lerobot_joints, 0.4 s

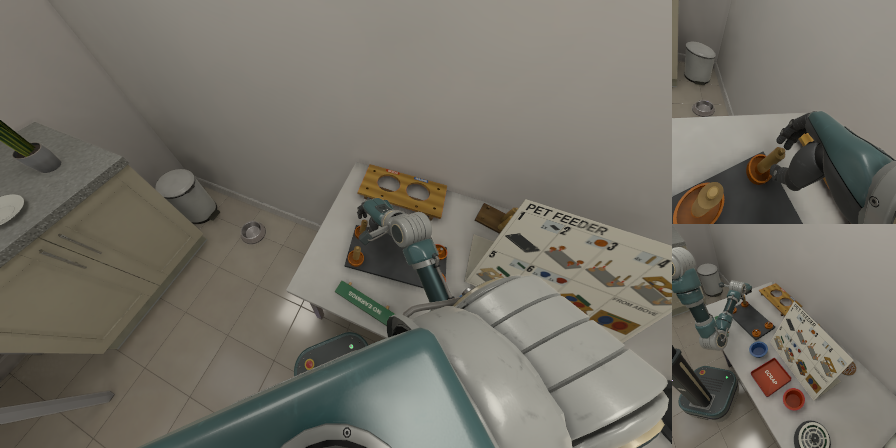R joints -18 16 11 122 23 -57 0, 430 -246 101, 20 7 -98, 98 -1 20, 32, tips 15 23 124, 24 71 126, 7 69 125, -10 41 58, -22 41 53. Torso joints 841. Base. Camera 114 -27 726, 47 -17 -86, -35 -94 0
{"j1.pos": -18.4, "j2.pos": 15.7, "j3.pos": 11.2, "j4.pos": 121.9, "j5.pos": 23.5, "j6.pos": -56.8, "j7.pos": -0.4, "grip.pos": 33, "thumb_x.pos": 15.3, "thumb_y.pos": 22.7, "thumb_z.pos": 124.2, "index_x.pos": 24.3, "index_y.pos": 70.6, "index_z.pos": 125.8, "middle_x.pos": 6.7, "middle_y.pos": 68.6, "middle_z.pos": 125.2, "ring_x.pos": -10.0, "ring_y.pos": 40.6, "ring_z.pos": 57.9, "little_x.pos": -22.1, "little_y.pos": 41.2, "little_z.pos": 52.8, "t1.pos": 840.7, "forward.pos": 0.0, "left.pos": 0.0, "turn_left.pos": 0.0}

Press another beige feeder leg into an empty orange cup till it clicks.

{"j1.pos": -17.5, "j2.pos": 11.2, "j3.pos": 11.9, "j4.pos": 132.1, "j5.pos": 3.9, "j6.pos": -68.6, "j7.pos": 13.0, "grip.pos": 42, "thumb_x.pos": 15.3, "thumb_y.pos": 19.0, "thumb_z.pos": 124.5, "index_x.pos": 23.8, "index_y.pos": 74.5, "index_z.pos": 125.3, "middle_x.pos": 6.7, "middle_y.pos": 73.8, "middle_z.pos": 125.2, "ring_x.pos": -10.0, "ring_y.pos": 40.2, "ring_z.pos": 63.1, "little_x.pos": -21.5, "little_y.pos": 39.7, "little_z.pos": 58.0, "t1.pos": 839.8, "forward.pos": -0.1, "left.pos": 0.0, "turn_left.pos": 0.0}
